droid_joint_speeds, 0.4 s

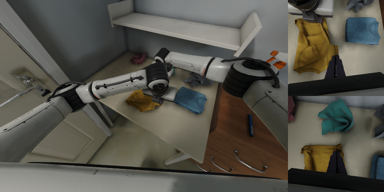R joints 84 7 -100 54 -111 68 -99, 673 -87 832, 39 -10 -92, -45 -89 -9, 2. L joints 65 8 -73 102 49 -95 65, 450 -69 884, 32 -18 -93, -33 -94 7, 3. Torso joints 345. Base. Head 3 52. Camera 145 4 1308, 62 3 -78, 5 -100 0

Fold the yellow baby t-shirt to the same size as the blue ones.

[0.00, 0.00, 0.00, 0.00, 0.00, 0.00, 0.00, 0.97, -0.09, -0.12, -0.05, -0.05, -0.14, 0.00, 0.25, 0.98, 0.000, 0.000, 0.000, 0.000, 0.00, 0.00]
